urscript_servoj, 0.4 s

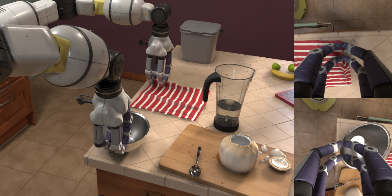R joints 127 12 -124 100 -53 52 173, 642 26 77, 5 20 -98, 26 94 21, 0, tips 30 -10 231, 29 14 232, -29 15 233, -29 -8 231. L joints 103 52 -106 70 -80 88 83, 820 632 34, 0 0 -100, 40 91 0, 0, tips 30 9 236, 29 -16 235, -29 -14 236, -29 11 236. Torso joints 581. Camera 722 -990 816, 2 88 -48, 100 -1 2
servoj([2.2149, 0.2113, -2.1642, 1.7458, -0.9262, 0.9086, 3.0138]) # right
rq_move(255) # right
set_thumb([0.030, -0.010, 0.231]) # right
set_index([0.029, 0.014, 0.232]) # right
set_middle([-0.029, 0.015, 0.233]) # right
set_ring([-0.029, -0.008, 0.231]) # right
servoj([1.8061, 0.8993, -1.8422, 1.2140, -1.4043, 1.5401, 1.4464]) # left
rq_move(255) # left
set_thumb([0.030, 0.009, 0.236]) # left
set_index([0.029, -0.016, 0.235]) # left
set_middle([-0.029, -0.014, 0.236]) # left
set_ring([-0.029, 0.011, 0.236]) # left
set_torso([0.581])

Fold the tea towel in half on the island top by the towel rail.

servoj([2.2139, 0.2118, -2.1652, 1.7473, -0.9281, 0.9046, 3.0150]) # right
set_thumb([0.028, 0.009, 0.222]) # right
set_index([0.031, -0.022, 0.212]) # right
set_middle([-0.027, -0.020, 0.214]) # right
set_ring([-0.027, 0.025, 0.213]) # right
servoj([1.8713, 0.9024, -1.8732, 1.4698, -1.5280, 1.5429, 1.7074]) # left
set_thumb([0.030, -0.004, 0.230]) # left
set_index([0.029, 0.001, 0.228]) # left
set_middle([-0.029, 0.004, 0.228]) # left
set_ring([-0.029, -0.006, 0.228]) # left
